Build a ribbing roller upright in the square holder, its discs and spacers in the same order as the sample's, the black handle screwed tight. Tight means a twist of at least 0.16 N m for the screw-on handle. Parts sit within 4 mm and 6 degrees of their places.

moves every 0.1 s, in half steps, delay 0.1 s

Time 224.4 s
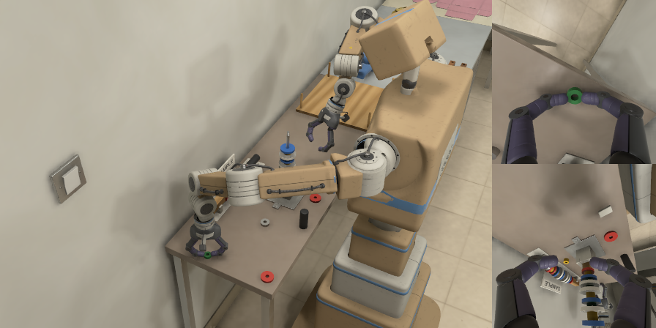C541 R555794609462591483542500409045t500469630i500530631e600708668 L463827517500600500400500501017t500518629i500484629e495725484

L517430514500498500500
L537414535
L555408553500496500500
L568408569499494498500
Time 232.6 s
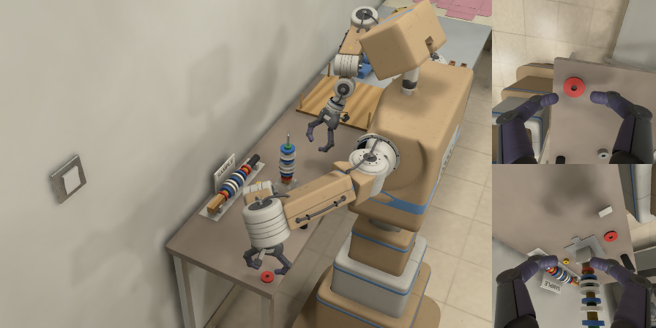C541 R555794609462591483542500409045t500469630i500530631e600708668 L508818494500600500406500534044t500531630i500470630e506720448

hold
L504516502
L503536503
L503542503e495530512
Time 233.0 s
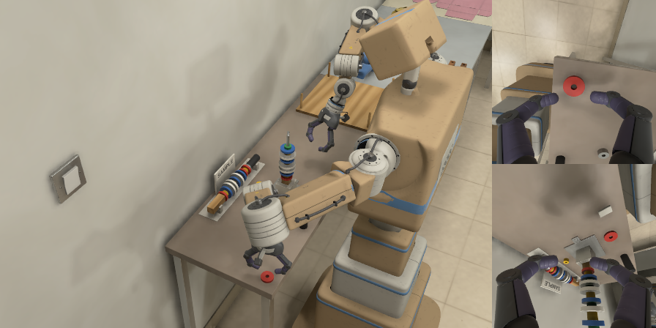C541 R555794609462591483542500409045t500469630i500530631e600708668 L508820494500600500406500534044t500531630i500470630e505721449

L503534500e499530506
L504518499
hold
hold
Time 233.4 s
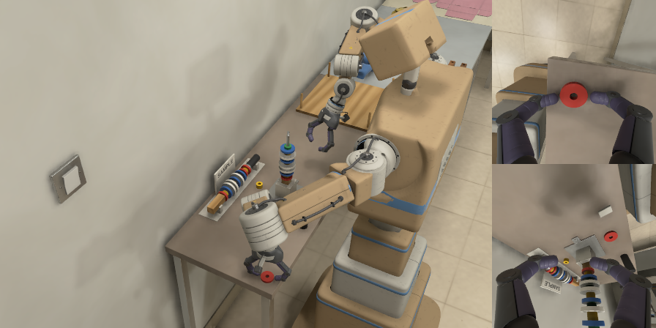C541 R555794609462591483542500409045t500469630i500530631e600708668 L508827495500600500406500534044t500531629i500471630e505726451

L500500497t500493501i500504501
L501500494
Li500504501
Lt500500501i500501501
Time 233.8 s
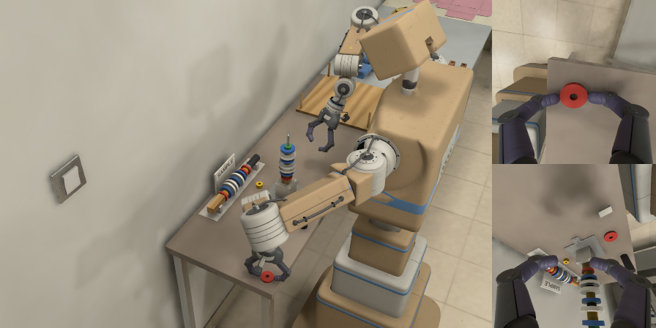C541 R555794609462591483542500409045t500469630i500530631e600708668 L508827494500600500406500535037t500526630i500473630e505726450

Lt500501500i500502500
Lt500499499i500505499
hold
Lt500497499i500505499
L502492499i500505499
L502482499
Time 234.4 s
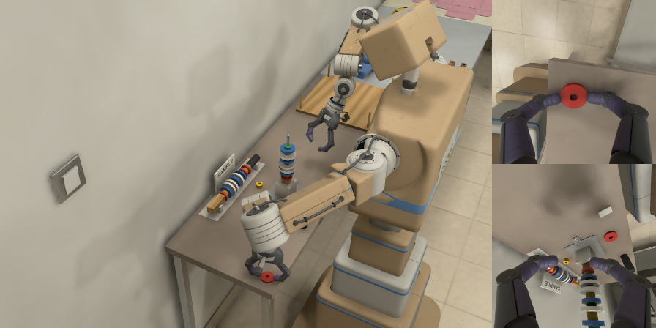C541 R555794609462591483542500409045t500469630i500530631e600708668 L508827494500600500406500535034t500526629i500475630e505726450

L503456503
L506432516500498500500
L512418542500492500500
L516410570500486500500
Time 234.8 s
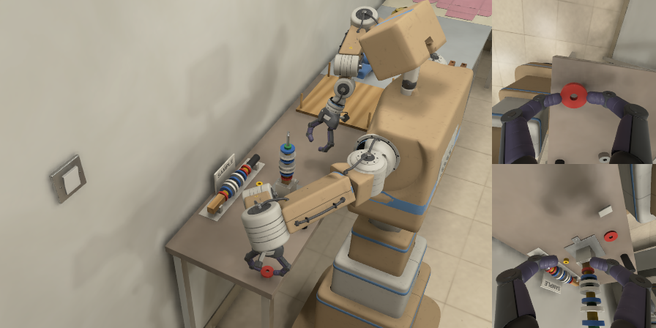C541 R555794609462591483542500409045t500469630i500530631e600708668 L508819495500600501406500534034t500526629i500475630e506722449

L522408589497484500500e457430595
L524412594497482500500e465416615
L525410599499480498500e484406615
L527410598499480498500e499412605
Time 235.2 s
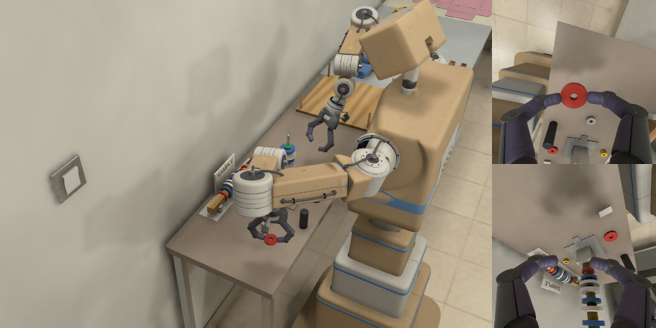C541 R555794609462591483541500409045t500469630i500530631e600708668 L512801512499600500403499523034t500526629i500475630e499709466

L525410596499482498500e510424593
L525412596502482499500e521430584
L524412597502480499500e534422578
L524412595500480500500e541428578
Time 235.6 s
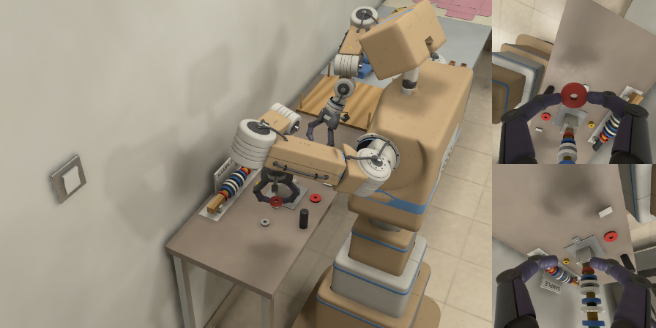C541 R555794609462591483542500409045t500469630i500530631e600708668 L517782533499600500400499509034t500526629i500475630e500691487

L524412595500482500500e543444574
L525414596502482499500e547452573
L525416596500482497500e562446571
L524420597502482499500e570452575
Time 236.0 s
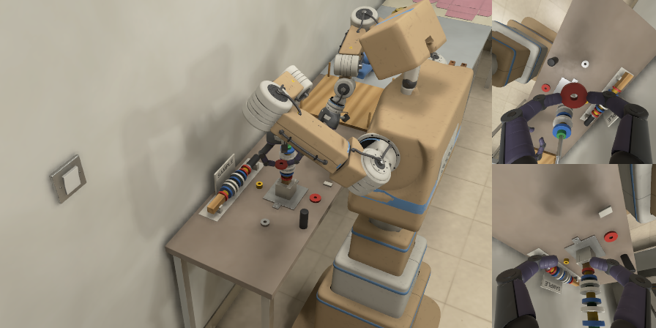C541 R555794609462591483541500409045t500469630i500530631e600708668 L522764554499600500400499494034t500526629i500475630e510678503

L524448600501486502500
L525476602501490502500
L518500578
L513510549
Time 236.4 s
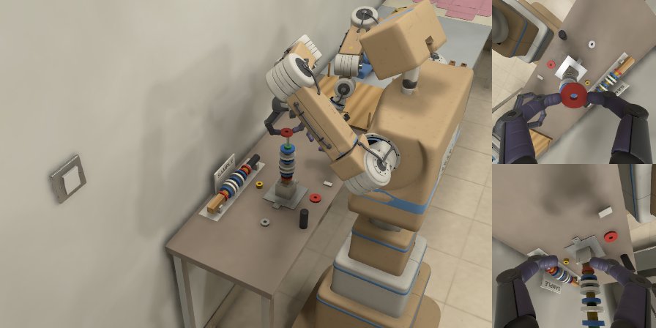C541 R555794610462591483542500409045t500469630i500530631e600708668 L527752576500600499401500484034t500526629i500475630e525672521

L507510528
L506508516
L502504509
L501500504
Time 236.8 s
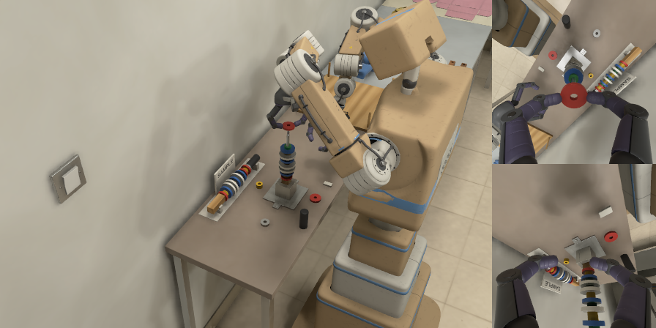C541 R555794610462591483542500409045t500469630i500530631e600708667 L529754584500600499401500483034t500526629i500475630e529674529

hold
L502498496502500499500
L502498496
hold
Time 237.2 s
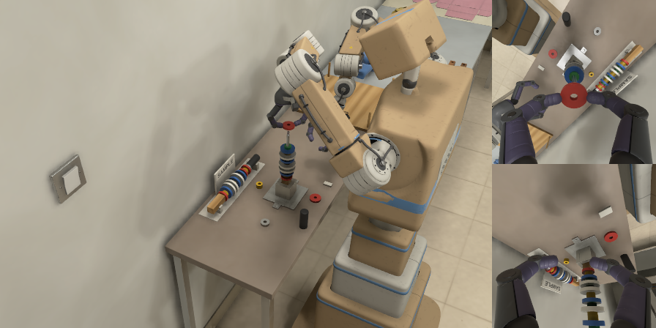C541 R555794610461591483542500409045t500469630i500530631e600708668 L529755585500600500401500483034t500526629i500475630e529675529

hold
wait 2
L501498494
L501500492
hold
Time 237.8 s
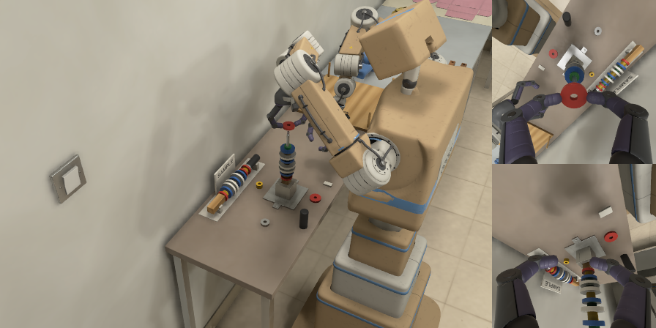C541 R555794610461591483542500409045t500469630i500530631e600708668 L529755585500600500401500483034t500526629i500475630e529675529

L499498496
hold
hold
L502508496t500496499i500506498
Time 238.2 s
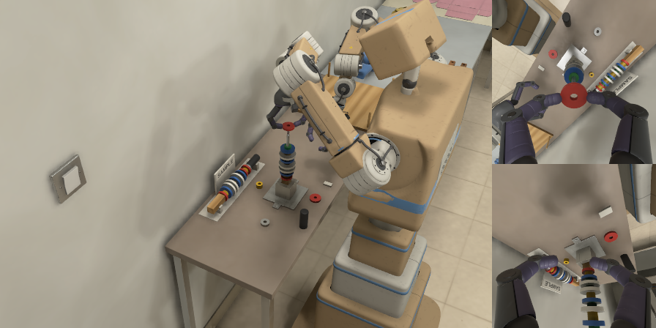C541 R555794610462591483542500409045t500469630i500530631e600708668 L529755584500600500401500483034t500526629i500475630e528675529

L502520493t500494499i500508497
L501530494
L502534496i500509497
L502538496
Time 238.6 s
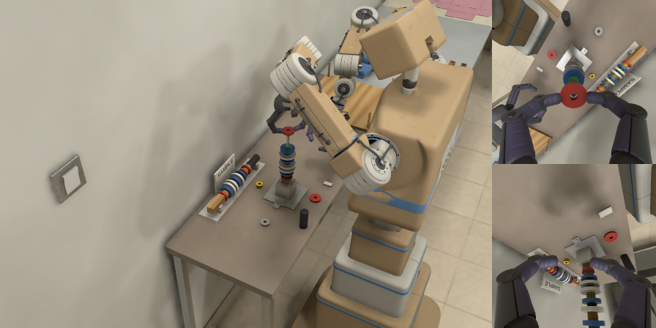C541 R555794610462591483542500409045t500469630i500530631e600708668 L529760584500600500401500483033t500525630i500475630e526677529

L502542496
L500546497
L500544497
L502526496
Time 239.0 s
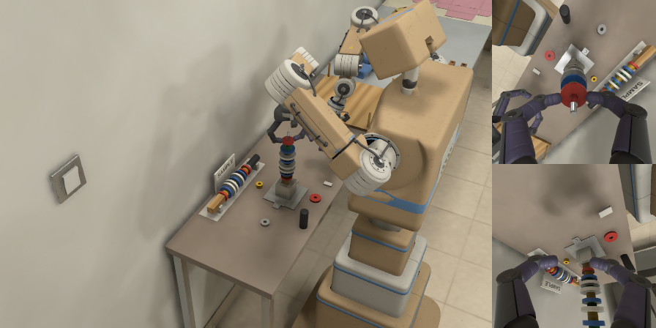C541 R555794610461591483542500409045t500469630i500530631e600708668 L529770584500600500401500483033t500525630i500476630e523682531

L502508496
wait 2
L500496497t500497499i500505499
Lt500500499i500501500
L502494496t500502500i500498500
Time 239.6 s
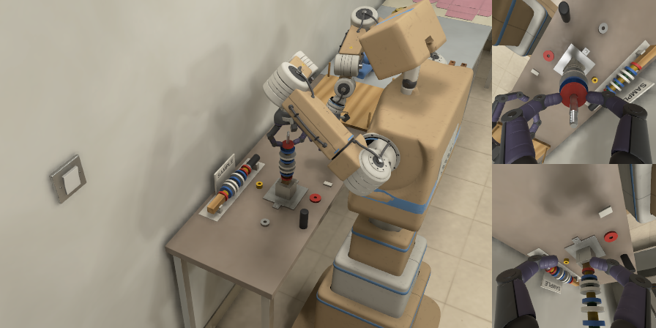C541 R555794610461591483542500409045t500469630i500530631e600708668 L529772584500600500401500483033t500525630i500476630e522684532

L502494490t500504500i500497500
L507492465e489486478
L504492439
L478490430502494499500i500499500
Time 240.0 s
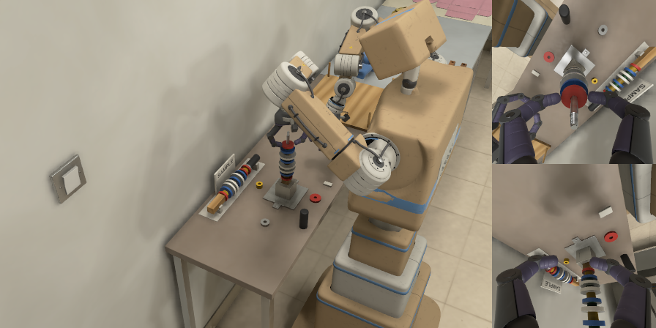C541 R555794610462591482542500409045t500469630i500530631e600708668 L530772581500600500401500483039t500529630i500473630e521683529

L443492438503488497500i500499500
L405494464505482496500
L383502491507478496500
L386526517510474497500
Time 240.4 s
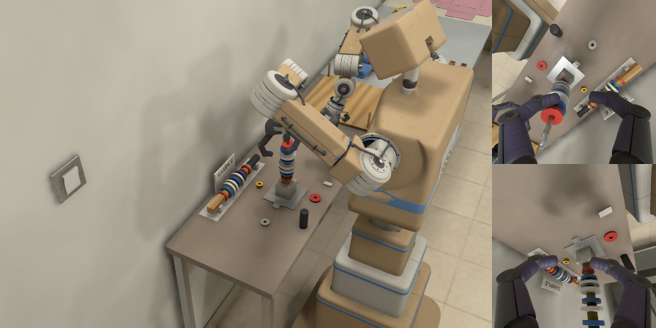C541 R555794609461591483542500409045t500469630i500530631e600708668 L518770570501600503403502476041t500530630i500472630e512682516

L409556537512472498500
L454584554511472501500
L496600564510472502500
L519608567508476504500e508582563
